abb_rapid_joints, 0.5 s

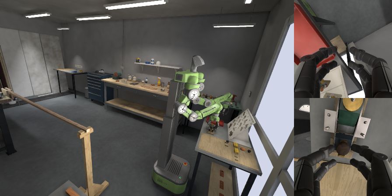R joints -43 -30 74 70 116 153 147, 338 42 61, 0 -1 -100, 98 21 0, 34, tips 18 -25 147, 18 25 147, -18 24 147, -18 -24 147. L joints 38 -1 66 51 114 155 -47, 441 476 97, 0 0 -100, 54 84 0, 26, tips 18 21 146, 18 -21 147, -18 -21 147, -18 21 147. Torso joints 760. Base. Camera 278 -1432 766, -44 84 -32, 87 49 8
T_ROB_R: MoveAbsJ [-43.1,-30.0,74.2,70.4,115.5,152.8,147.0], vmax, fine, tool0;
T_ROB_R: g_MoveTo 33.5;
T_ROB_R: Set_thumb [18.3,-24.8,146.8];
T_ROB_R: Set_index [18.4,24.7,147.0];
T_ROB_R: Set_middle [-18.4,23.6,146.8];
T_ROB_R: Set_ring [-18.4,-23.6,146.6];
T_ROB_L: MoveAbsJ [37.6,-1.4,66.0,50.6,114.1,154.8,-46.6], vmax, fine, tool0;
T_ROB_L: g_MoveTo 25.6;
T_ROB_L: Set_thumb [18.4,21.0,146.3];
T_ROB_L: Set_index [18.4,-20.6,146.7];
T_ROB_L: Set_middle [-18.4,-20.6,146.7];
T_ROB_L: Set_ring [-18.4,20.6,146.7];
Set_torso [760.0];
Set_base [0.0,0.0,0.0];

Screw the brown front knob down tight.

T_ROB_R: MoveAbsJ [-42.9,-29.7,80.9,58.7,124.6,141.9,93.0], vmax, fine, tool0;
T_ROB_R: g_MoveTo 33.9;
T_ROB_R: Set_thumb [18.3,-24.2,146.8];
T_ROB_R: Set_index [18.4,25.3,146.9];
T_ROB_R: Set_middle [-18.4,24.0,147.0];
T_ROB_R: Set_ring [-18.4,-24.1,146.7];
T_ROB_L: MoveAbsJ [37.7,-1.3,64.3,51.8,115.0,153.8,-45.7], vmax, fine, tool0;
T_ROB_L: g_MoveTo 25.5;
T_ROB_L: Set_thumb [18.4,21.1,146.3];
T_ROB_L: Set_index [18.4,-21.0,146.8];
T_ROB_L: Set_middle [-18.4,-21.0,146.8];
T_ROB_L: Set_ring [-18.4,20.9,146.8];
Set_torso [766.6];
Set_base [-0.1,0.0,0.0];
